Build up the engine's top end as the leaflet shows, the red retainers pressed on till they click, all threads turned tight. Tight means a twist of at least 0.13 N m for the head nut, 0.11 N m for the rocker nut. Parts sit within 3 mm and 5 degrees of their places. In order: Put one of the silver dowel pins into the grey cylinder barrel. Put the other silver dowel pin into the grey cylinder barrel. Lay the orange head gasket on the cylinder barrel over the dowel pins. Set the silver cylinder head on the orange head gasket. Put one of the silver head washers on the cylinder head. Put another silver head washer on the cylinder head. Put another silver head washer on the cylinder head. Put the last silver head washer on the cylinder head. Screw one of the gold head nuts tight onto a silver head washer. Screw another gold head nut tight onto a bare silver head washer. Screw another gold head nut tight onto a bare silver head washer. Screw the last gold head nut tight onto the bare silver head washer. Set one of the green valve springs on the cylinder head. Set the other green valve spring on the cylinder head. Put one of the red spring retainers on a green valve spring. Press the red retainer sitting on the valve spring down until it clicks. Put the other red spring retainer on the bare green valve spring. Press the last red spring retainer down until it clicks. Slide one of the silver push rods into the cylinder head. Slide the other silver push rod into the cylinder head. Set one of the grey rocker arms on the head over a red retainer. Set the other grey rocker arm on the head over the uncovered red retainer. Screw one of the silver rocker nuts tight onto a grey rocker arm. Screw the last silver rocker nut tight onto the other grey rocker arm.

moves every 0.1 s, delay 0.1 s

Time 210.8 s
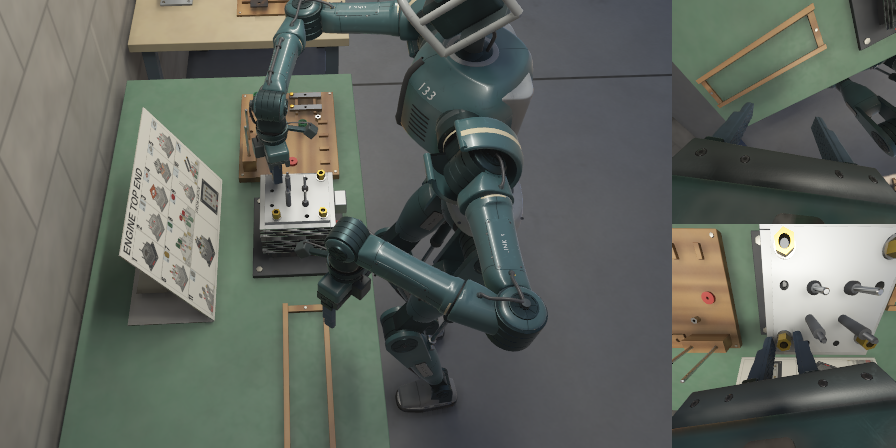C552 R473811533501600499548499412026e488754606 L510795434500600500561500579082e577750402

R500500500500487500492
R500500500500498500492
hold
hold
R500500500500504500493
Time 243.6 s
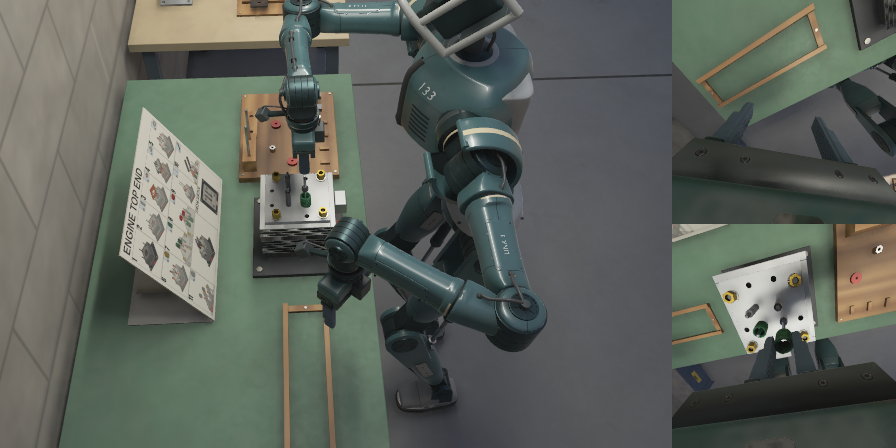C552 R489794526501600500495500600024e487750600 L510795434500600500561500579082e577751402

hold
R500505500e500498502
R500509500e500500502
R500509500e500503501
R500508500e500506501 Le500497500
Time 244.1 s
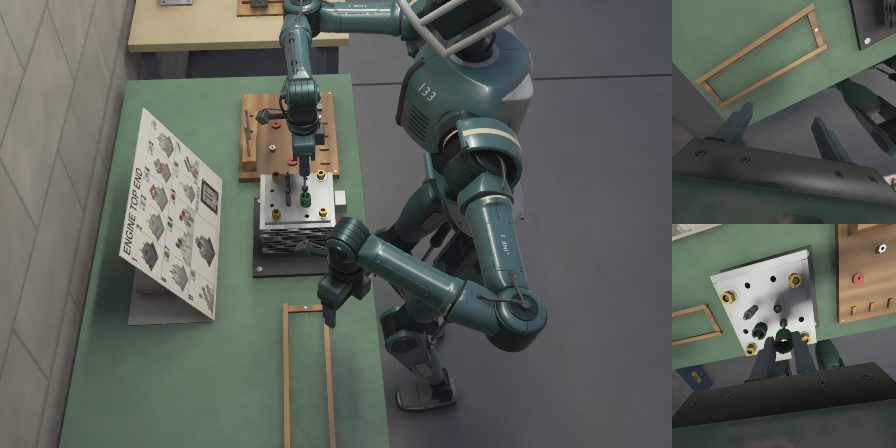C552 R489797526501600500495500600024e487750600 L510795434500600500561500579082e577752402

R500508500e501506501
R500509500e501505501 Le500498500
R500514500
R500517500
R500517500
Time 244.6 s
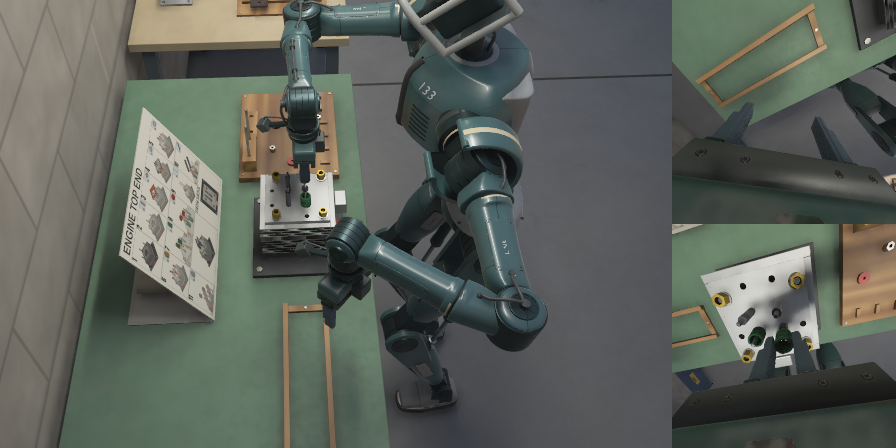C552 R489803526501600500495500600024e488754600 L510795434500600500561500579082e577751402

R500517500
R500513500
R500509500
R500505500
hold
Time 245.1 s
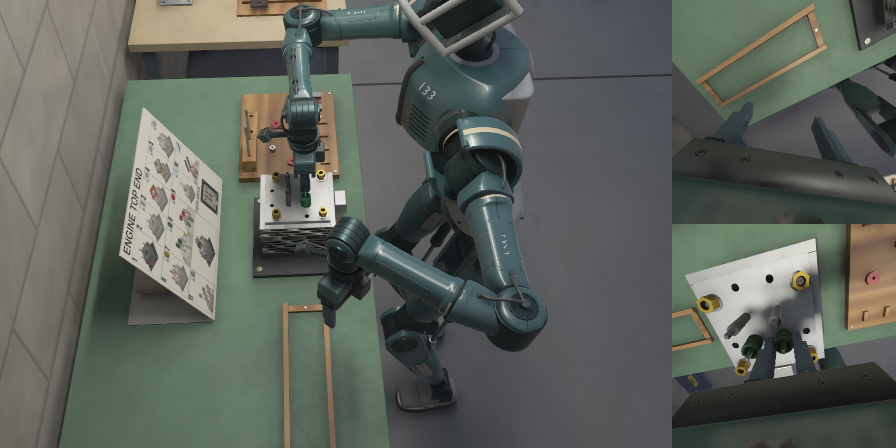C552 R489809526501600500495500600024e488757600 L510795434500600500561500579082e577751402

hold
R500500500500500500509
hold
hold
hold
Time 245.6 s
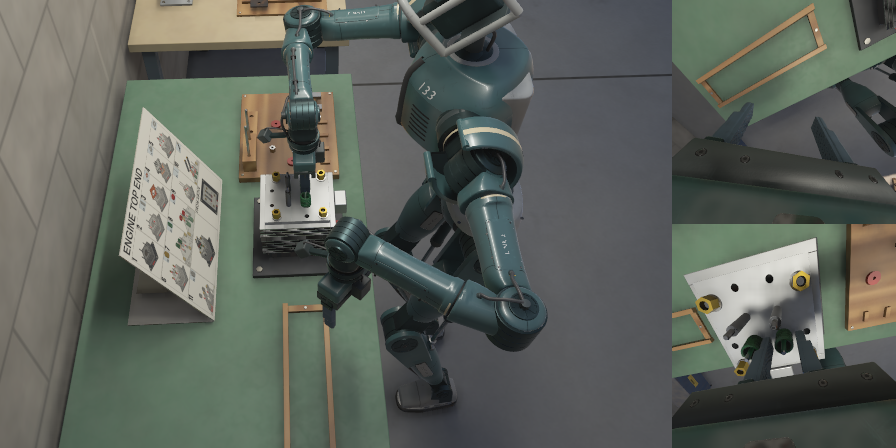C552 R489809526501600500495500600033e488757600 L510795434500600500561500579082e577751402

R500495500
R500486500
R498476505500500500504
R496470516
R492477531
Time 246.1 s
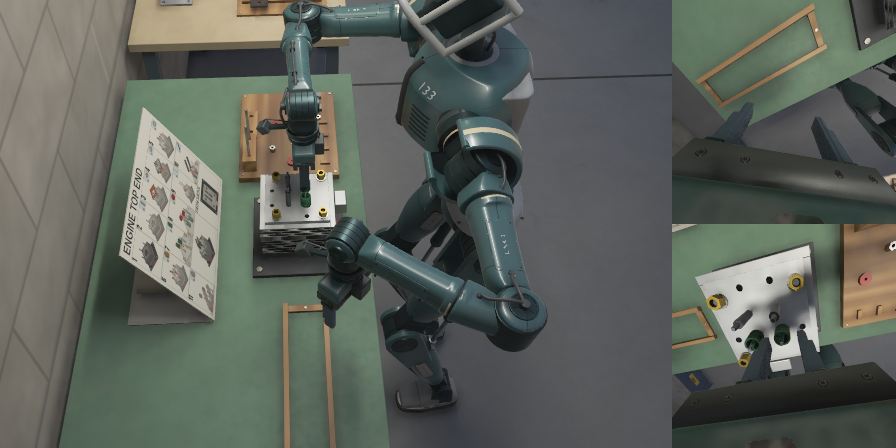C552 R489800529500600500495500600037e488753603 L510795434500600500561500579082e577751402

R488493546
R485507556e514500553
R484515558
R484520557
R485523555
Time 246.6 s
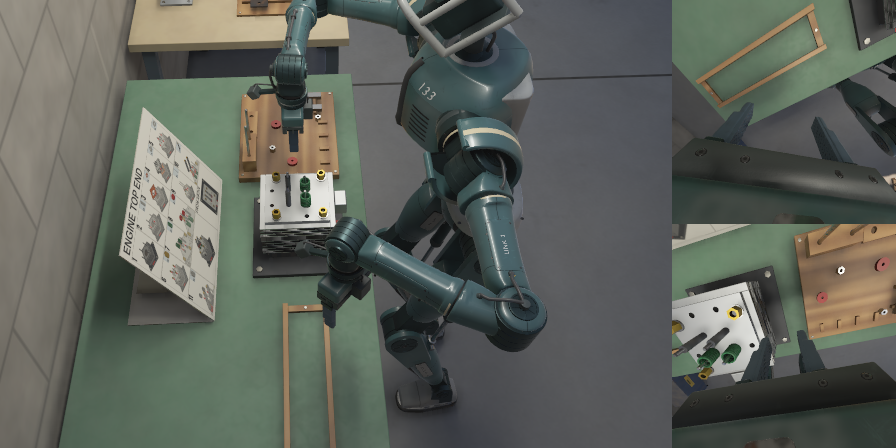C552 R481804557500600499495501600037e496754630 L510795434500600500561500579082e577751402

R486525554
R486527554
R486528553
R486530553
R486531552e526502524
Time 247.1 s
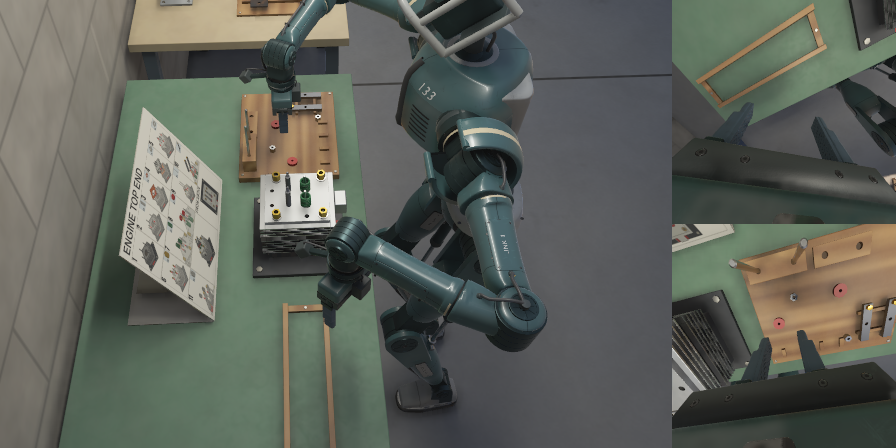C552 R474818586500600499495501600037e512758650 L510795434500600500561500579082e577751402

R487531550
R488530545
R490528538
R493523529
R495519520
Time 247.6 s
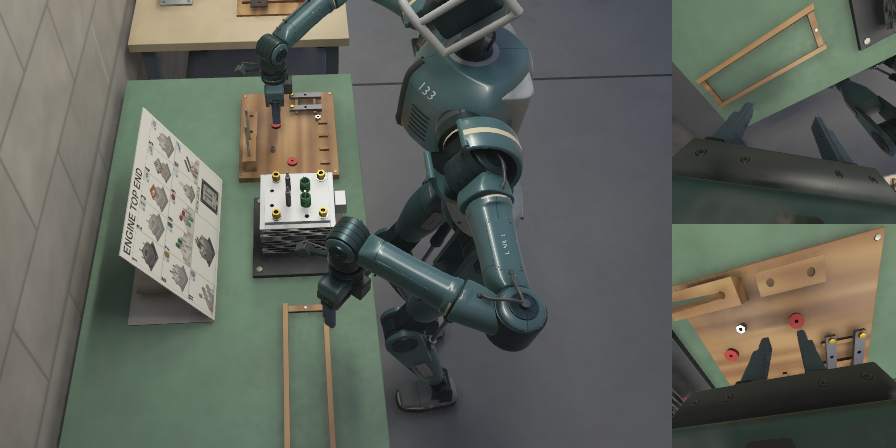C552 R468833607500600499495501600037e521760657 L510795434500600500561500579082e577751402

R497512511
R499506504
hold
hold
R499505499
R499511499
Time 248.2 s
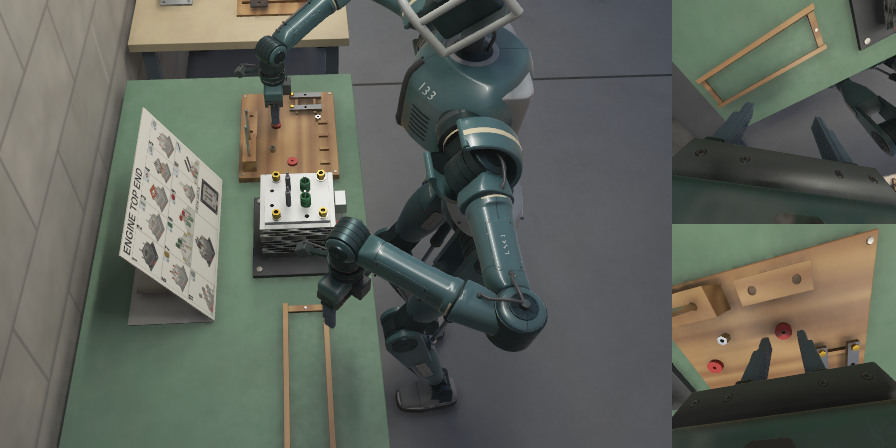C552 R467837610500600499495501600037e522762657 L510795434500600500561500579082e577751402

R500515500
R500515500
R500512500
R500509500
hold
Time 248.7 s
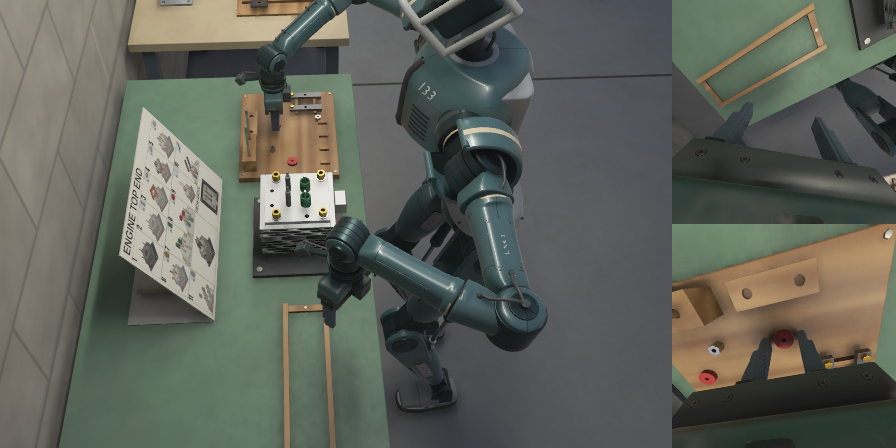C552 R467844610500600499495501600037e521764656 L510795434500600500561500579082e577751402

R500501500
R500500500500500500494
hold
hold
R500500500500500500494
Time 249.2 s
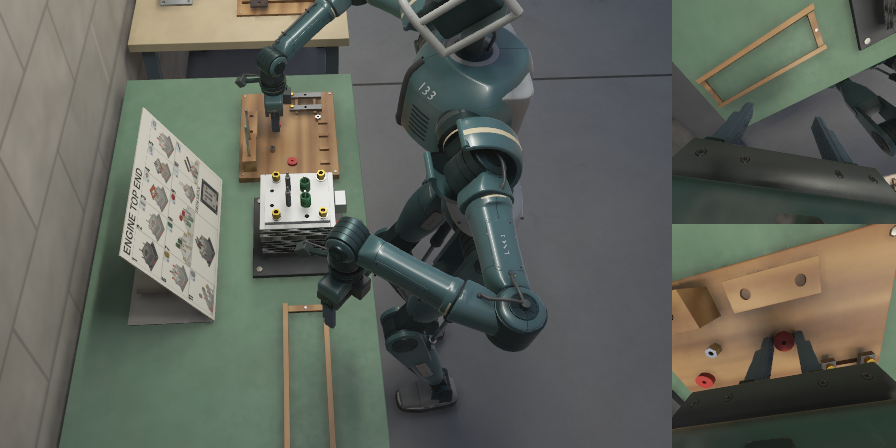C552 R467845610500600499495501600031e521764655 L510795434500600500561500579082e577751402

hold
R500500500500500500494
hold
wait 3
R500491498
R501481495
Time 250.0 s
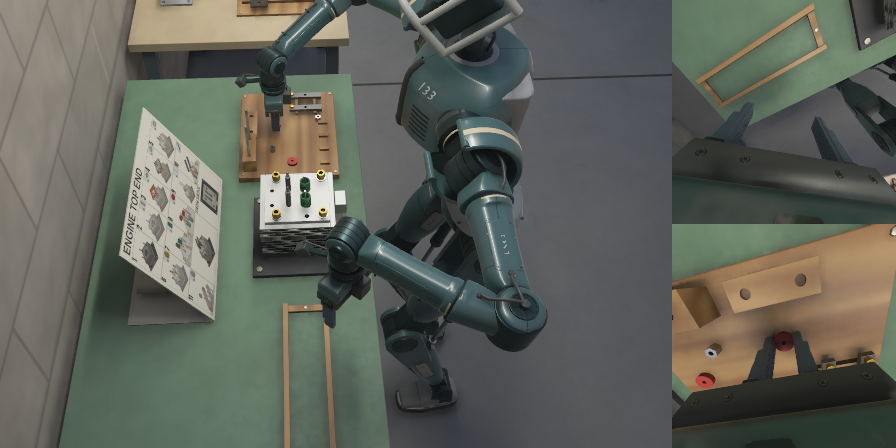C552 R467843610500600499495501600026e521764656 L510795434500600500561500579082e577751402

R503472487e497488501
R505468476
R508464464
R510464457
R511466453
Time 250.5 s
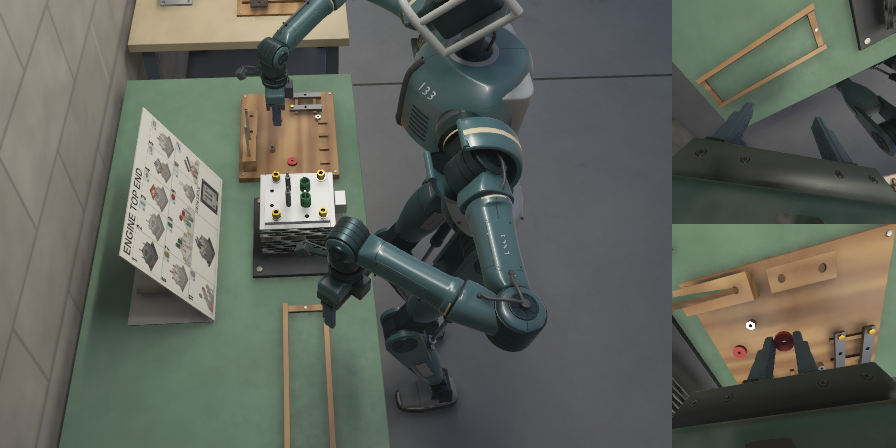C552 R470826596500600499495501600026e517759653 L510795434500600500561500579082e577751402

R512468450
R512470449
R513472449e472493470
R513472447499500500500e471490465
R513473447e472491461
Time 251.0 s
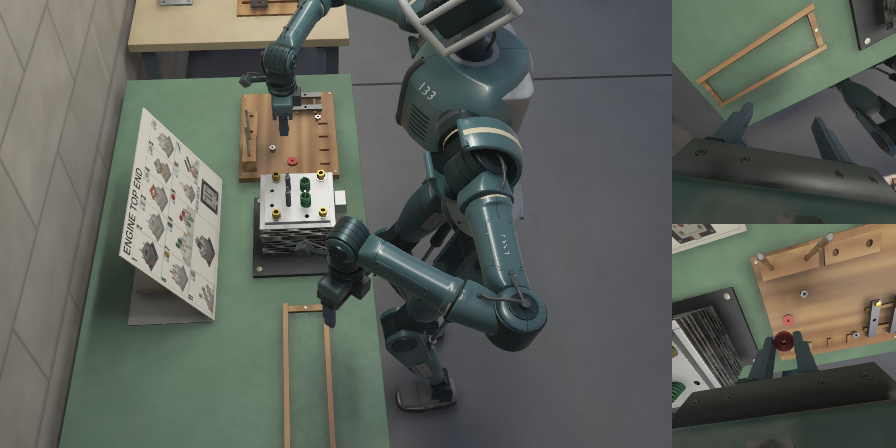C552 R477810568500600499495501600026e502756639 L510795434500600500561500579082e577751402

R512475448e474490458
R513476447
R514477445
R514478446
R513480446
